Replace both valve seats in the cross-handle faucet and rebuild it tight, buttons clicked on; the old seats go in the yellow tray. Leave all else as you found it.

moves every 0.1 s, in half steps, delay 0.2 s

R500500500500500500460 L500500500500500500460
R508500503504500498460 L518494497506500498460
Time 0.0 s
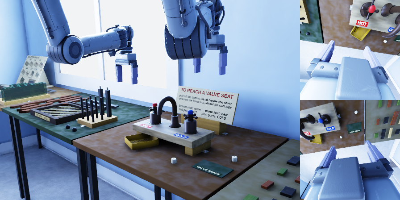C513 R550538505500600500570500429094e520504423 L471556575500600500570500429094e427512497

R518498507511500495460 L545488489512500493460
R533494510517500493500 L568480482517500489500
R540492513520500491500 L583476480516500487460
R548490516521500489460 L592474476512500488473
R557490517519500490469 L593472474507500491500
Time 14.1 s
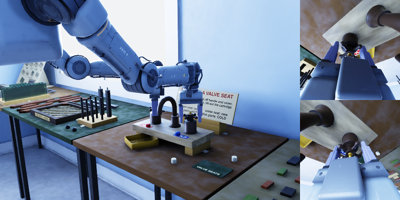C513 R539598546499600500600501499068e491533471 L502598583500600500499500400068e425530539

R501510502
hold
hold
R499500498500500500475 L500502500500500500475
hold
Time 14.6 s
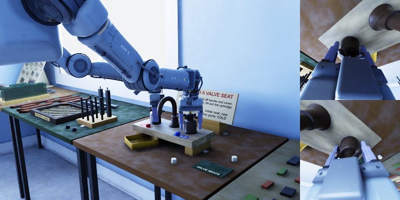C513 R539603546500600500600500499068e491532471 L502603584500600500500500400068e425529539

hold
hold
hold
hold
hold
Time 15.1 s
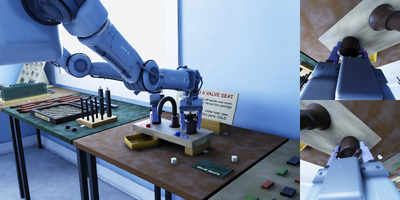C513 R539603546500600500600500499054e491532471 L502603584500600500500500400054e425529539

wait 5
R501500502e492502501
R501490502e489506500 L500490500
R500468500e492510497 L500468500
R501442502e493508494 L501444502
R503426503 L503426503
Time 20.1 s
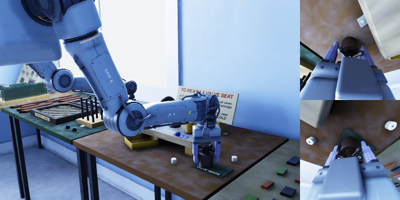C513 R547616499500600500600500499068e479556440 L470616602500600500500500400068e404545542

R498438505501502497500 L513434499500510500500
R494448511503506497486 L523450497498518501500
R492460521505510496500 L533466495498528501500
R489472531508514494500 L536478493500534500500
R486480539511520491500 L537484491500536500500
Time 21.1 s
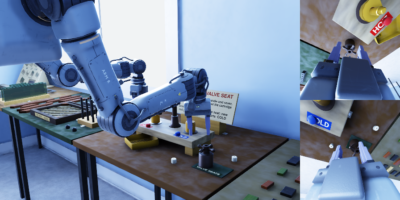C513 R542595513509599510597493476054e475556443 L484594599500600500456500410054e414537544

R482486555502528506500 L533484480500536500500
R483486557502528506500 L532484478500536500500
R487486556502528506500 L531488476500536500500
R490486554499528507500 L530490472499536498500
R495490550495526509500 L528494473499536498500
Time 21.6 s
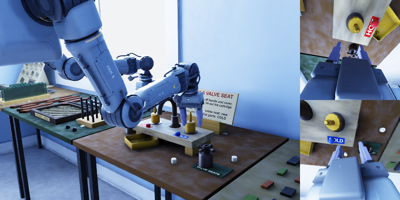C513 R537591528509599512587498450054e479552452 L494590593500600500428500431054e419532545

R499492548491524510500 L528498473500536500500
R503498544489524511500 L523504473500536500500
R510502539491524508500 L520512476500536500500
R511514530492524506500 L512524482500536500500
R511524521495524504500 L506530489500536500500
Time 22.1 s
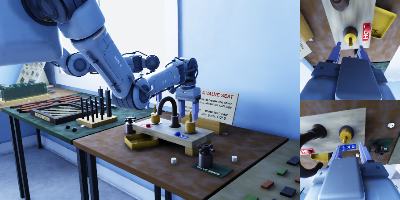C513 R537589540503600504574501432054e484543464 L500589586500600500410500456054e423529544

R508532514499522503500 L500534496500534500500
R504534505500520500500 L500534500500530500500
R501532502500516500500 L500528500500524500500
R500528500500514500500 L500524500499520498500
R500522500502510499500 L502518499499516498500
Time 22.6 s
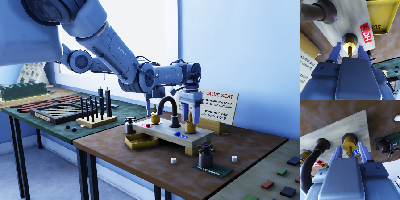C513 R539596546500600500557500418054e487534473 L502597584500600500401500488054e425525546

R500516500502508499500 L500512500500512500500
hold
R501502502
R501500502500500500477 L500500500500500500477
hold
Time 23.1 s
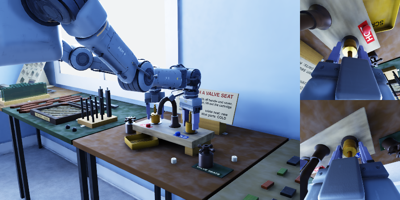C513 R539601546500600500549500413054e487533474 L502601584500600500400500501054e426523547

hold
hold
hold
hold
hold
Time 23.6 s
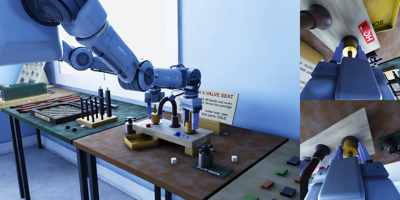C513 R539602546500600500549500413041e487533474 L502602584500600500400500501041e426523547

hold
R500500500500454500500 L500500500500456500500
R501500502499408498500 L500500500500414500500
R501500502499392498500 L500500500500398500500
R501500502500390500500 L500500500500396500500
R500500500500390500500 L500500500500396500500
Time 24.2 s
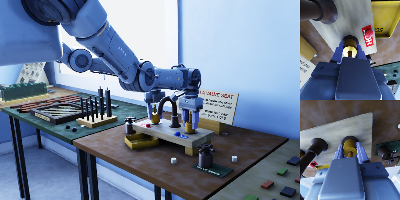C513 R539601546500600500581500441041e489533472 L502602584500600500408500462041e424527544

R500500500499390498500 L500500500500398500500
R500500500500390500500 L500500500500398500500
R500500500500390500500 L500500500500398500500
R500500500502390499500 L501500502500398500500
R500500500502390499500 L501500502500400500500
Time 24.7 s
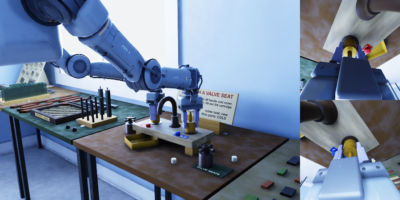C513 R539601546500600500592500539041e495530471 L502602583500600500481500402041e425530539

R500500500500390500500 L501500502500400500500e521482487
R500500500500392500500 L499500503500400500500
R500500500502390499500 L499500503500398500500
R500500500500390500500e515472509 L499500503500406500500
R500500500500392500500 L499500503500442500500
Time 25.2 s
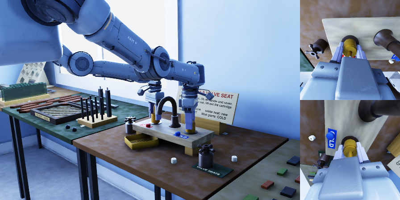C513 R539601546500600500514500599041e501521474 L502601583500600500569500428041e430526536

R500500500500390500500 L499500503500480500500
R502500499500390500500
R502500499500392500500
R502500499500392500500e502490504
R502500499500400500500e502498499
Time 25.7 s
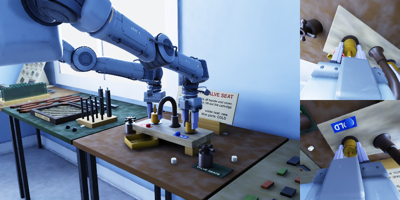C513 R539601546500600500422500563041e503513477 L502601583500600500591500458041e432524535

R500500500500436500500
hold
R500500500
hold
R500500500500500500511 L499500503500502500511
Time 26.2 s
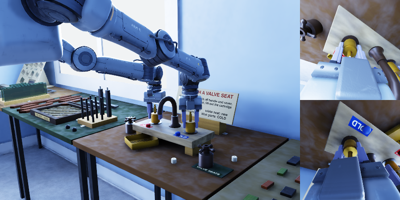C513 R539601546500600500400500510041e503513477 L502601583500600500591500458041e432524535

hold
hold
hold
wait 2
R500500500500508500500 L502500499500508500500
R501500502500546500500 L500500500500546500500
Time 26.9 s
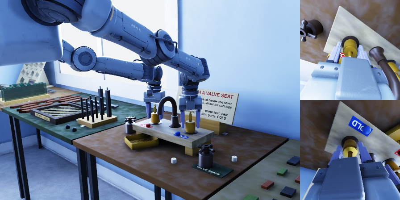C513 R539601546500600500400500510052e503513477 L502601584500600500590500457052e432524536

R499500503500588500500e498518490 L500500500500588500500
R499500503501606502500 L499500498500606500500
R500500500500610500500 L500500500500610500500
R501500502500610500500e489536483 L500500500500610500500
R500500500500608500500 L498500501500610500500
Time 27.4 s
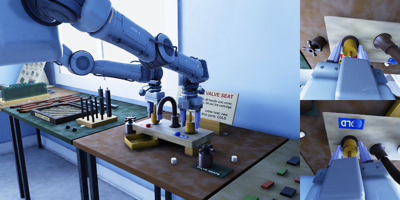C513 R539601546500600500427500568052e503517475 L502601583500600500545500411052e427529537

R497502499500608500500 L500500500499608498500
R500500500499610498500 L500500500499608498500
R501500502500610500500 L500500500500610500500
R501500502500610500500 L500500500500610500500e502486521
R500500500500610500500 L502500499498608501500
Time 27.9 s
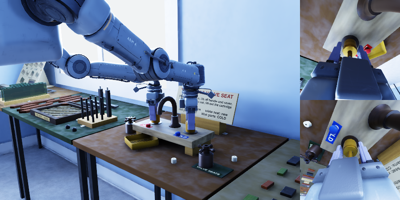C513 R539601546500600500522500597052e497527471 L502601583500600500445501416052e424530542

R500500500500610500500 L500500500500608500500
R500502500499608498500 L501498502500610500500
R498500501499608498500 L500500500500610500500e511466521
R500500500500610500500 L500498500500608500500
R502500499500610500500 L499502498498608501500
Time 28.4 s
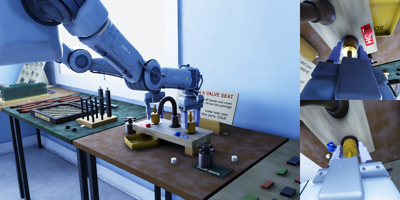C513 R539601546500600500592500539052e492532471 L502602584500600500400500495052e425523547

R500500500500608500500 L501500502500610500500
R501500502500608500500 L501498502500610500500e509480505
R500502500500608500500 L497500499500608500500e503492503
R500500500497602499500 L501500497500602500500e504492500
R500498500497562499500 L501500502500564500500
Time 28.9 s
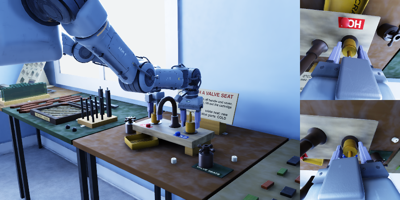C513 R539601546500600501573501432052e487533474 L502601584500600500455500589052e429514550

R500498500500522500500
hold
R499502498500498500478 L499500498500500500478
L500500500
hold
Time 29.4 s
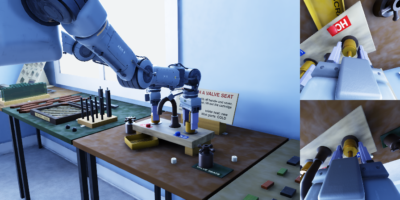C513 R539601546500600500542500409052e486531476 L502601583500600500492500600052e430513550

hold
hold
hold
R501498502500494500500 L501500502500492500500
R501498502500454500500 L501500502500454500500
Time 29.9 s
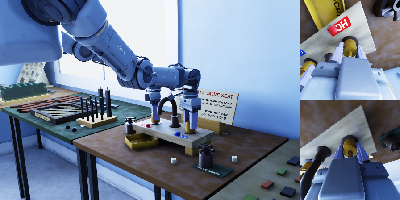C513 R539601546500600500542500409041e486531476 L502601583500600500492500600041e430513550

R501498502500412500500 L501500502500412500500
R501498502500394500500 L501500502500392500500e484532494
R501498502500390500500 L501500502500388500500
R501498502500390500500 L501500502500388500500
R501498502500392500500 L501500502500390500500
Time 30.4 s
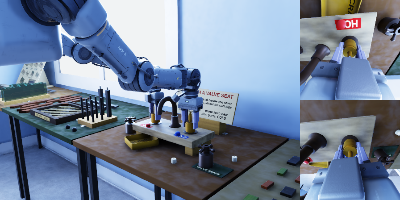C513 R539601546500600500589500454041e488533472 L502601583500600500433500574041e427519549

R501498502500392500500 L499500503500390500500
R501498502500390500500 L499500503500388500500
R501498502500390500500e517490499 L499500503500390500500
R501498502500390500500 L499500503500390500500
R501498502500390500500 L499500503500390500500
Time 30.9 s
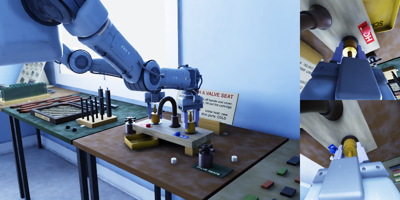C513 R539601546500600500584500554041e493532471 L502601583500600500402500479041e424528543

R501498502500392500500 L499500503500390500500
R501498502500392500500 L497500503500390500500
R498498501500390500500 L497500503500390500500
R498498501500390500500 L496500502500392500500e515494483
R500498500500390500500 L496500502500392500500
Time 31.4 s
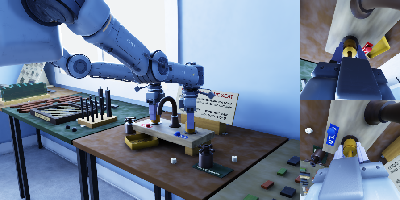C513 R539601546500600500496500600041e500523473 L502601583500600500470500405041e425530538

R500498500500392500500 L496500502500390500500
R500498500500392500500 L496500502500390500500
R500498500500390500500e504474514 L496500502500390500500
R500498500500398500500 L496500502500398500500
R500498500500436500500 L498500501500436500500
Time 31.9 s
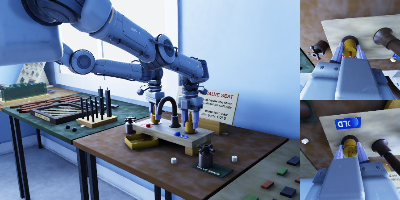C513 R539601546500600500412500547041e503514477 L502601583500600500567500426041e431524536

R500498500500478500500
hold
hold
L500500500500500500500
hold
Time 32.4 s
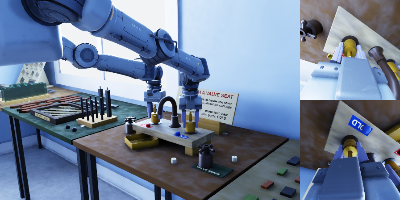C513 R539601546500600500400500509041e503512478 L502601584500600500590500457041e433521536

hold
hold
R500498500500500500511 L500500500500502500511
hold
hold
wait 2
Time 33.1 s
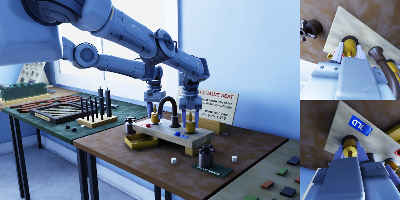C513 R539601546500600500400500509041e503512478 L502601584500600500591500458041e433521536

R500500500500502500500
R500502500500520500500 L500500500500518500500
R500502500500562500500 L498500501500562500500
R500500500500596500500 L497500499500596500500
R499500498500608500500 L497500499500608500500
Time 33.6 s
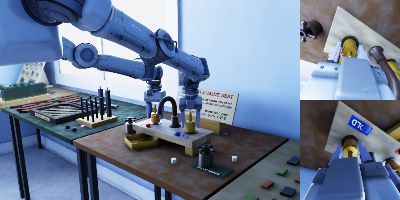C513 R539601546500600500402500521052e503513477 L502601584500600500585500447052e432523536

R500500500500610500500 L500500500500610500500
R500500500500610500500e490532487 L500500500500608500500
R499500503500610500500 L502500499499608498500
R500500500500610500500 L500502500499610498500
R500500500500610500500 L500500500500610500500
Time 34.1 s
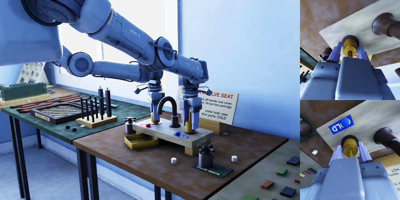C513 R539601546500600500468500595052e501521474 L502601583500600500498500400052e426530538

R500500500500608500500e473540488 L500500500500608500500
R500500500500608500500 L500498500499608498500
R500502500500610500500 L498500501500608500500
R500502500500610500500 L501500502500610500500e503482523
R500500500500608500500 L503498501500610500500
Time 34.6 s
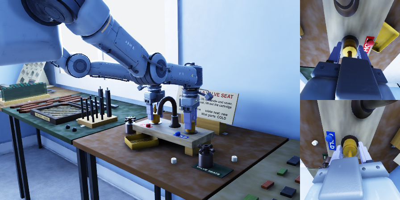C513 R539601546500600500557500582052e496529471 L502601583500600500418500443052e424529542

R498500501499608498500 L500500500500608500500
R498500501499608498500 L500500500498608501500
R500500500500610500500 L500500500498610501500
R502500499500610500500 L502498499499608498500
R500500500500608500500 L500500500499608498500
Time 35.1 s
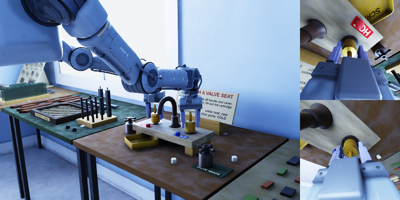C513 R539601546500600500598500481052e489534471 L502601584500600500414500552052e427519549

R500500500500608500500 L500500500500608500500
R501498502500592500500 L500498500500592500500
R502498499500550500500 L500498500500550500500
L500500500500514500500
hold
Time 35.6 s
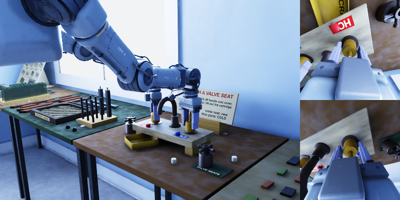C513 R539601546500600501543501410052e486533475 L502601584500600500490500599052e430512551

R500500500497498499478 L502500499500500500478
L500500500
hold
hold
hold
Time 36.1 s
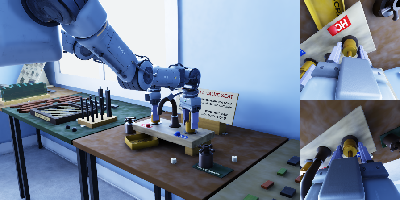C513 R539601546500600500541500409052e487532475 L502601584500600500492500600052e430512551

hold
R500500500500482500500 L501500502500482500500
R500500500500440500500 L501500502500440500500e491516499
R500500500501404502500 L501500502500404500500
R500500500501392502500 L501500502500390500500
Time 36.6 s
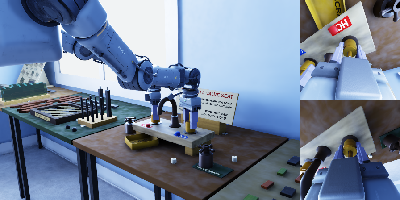C513 R539601546500600500546500411041e487532475 L502601583500600500487500599041e430512551

R500500500500390500500 L501500502500388500500
R500500500500390500500 L501500502500388500500e483540485
R500500500500390500500 L501500502500388500500
R500500500500390500500 L499500503500388500500
R500500500500388500500 L499500503500388500500
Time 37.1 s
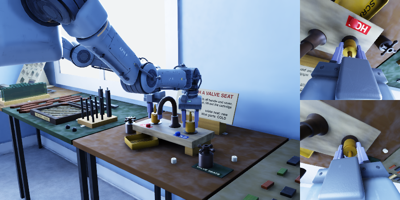C513 R539601546500600500599500489041e490534471 L502601583500600500411500545041e426521548

R500500500500390500500 L499500503500388500500
R500500500500390500500 L499500503500390500500
R500500500500390500500 L499500503500390500500
R500500500500390500500 L499500503500390500500
R500500500500390500500e524462511 L497500503500390500500
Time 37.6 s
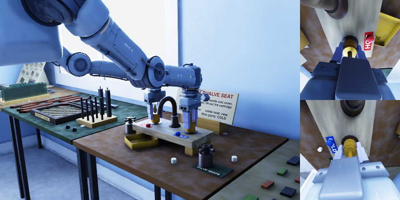C513 R539601546500600500550500586041e498527471 L502601583500600500423500436041e424530541

R500500500500390500500 L496500502500392500500
R500500500500390500500 L496500502500390500500
R500500500500390500500e511466515 L496500502500390500500
R500500500500390500500 L496500502500392500500
R500500500500390500500 L498500501500392500500e526476489
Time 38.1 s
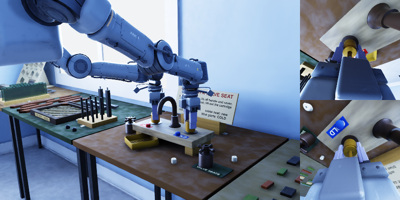C513 R539601546500600500450500587041e503517475 L502601583500600500517500402041e427529537

R500500500499390498500 L498500501500390500500
R500500500499408498500 L498500501500408500500
R500500500500450500500 L497500499500452500500
L497500499500486500500
hold
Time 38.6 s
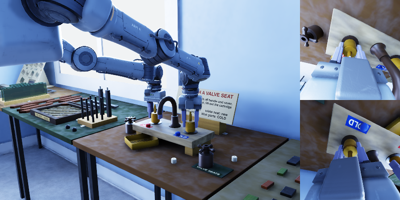C513 R539601546500600500401500512041e504512478 L502601584500600500589500455041e432523535

hold
L498500501500500500500
hold
hold
hold
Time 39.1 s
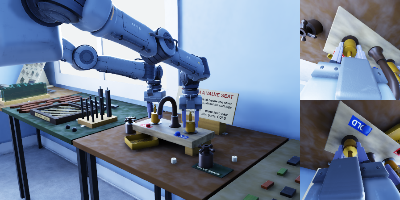C513 R539601546500600500400500509041e504511478 L502601584500600500591500458041e433522536

R500500500500500500511 L497500499500502500511
hold
hold
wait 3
L503500501
hold
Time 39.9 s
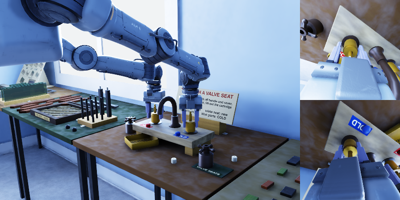C513 R539601546500600500400500509041e504511478 L502601583500600500591500458052e432523535

R500500500500512500500e500510496 L500500500500512500500
R500500500500552500500e498530486 L500500500500554500500
R500502500500590500500 L500500500500592500500
R498502501500606500500 L499500498500608500500
R498500501500610500500e487536486 L500500500500610500500
